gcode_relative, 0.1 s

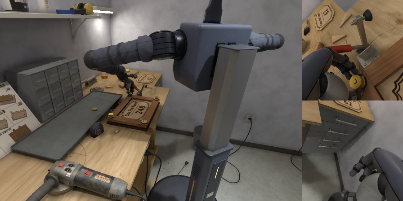R 453 -431 163, 0 0 -100, 98 19 0, 18, tips 15 24 125, 15 69 126, 6 44 74, -9 40 66, -21 39 60. L 551 201 67, -1 1 -100, -69 73 1, 25, tips 15 -26 124, 23 -68 126, 5 -65 125, -10 -43 56, -22 -42 51. Base. Camera -552 576 586, 80 -40 -45, -43 -90 4

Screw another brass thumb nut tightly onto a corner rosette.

T1 G91 G1 X0.0 Y0.0 Z0.0 A0.0 B0.0 C0.0 S17.7
T2 G91 G1 X-0.4 Y-0.2 Z0.2 A0.1 B-0.1 C6.2 S39.8
T2 M100 (thumb) -0.1 1.0 -0.1
T2 M100 (ring) 0.0 -1.0 2.0
T2 M100 (little) 1.0 2.0 2.0
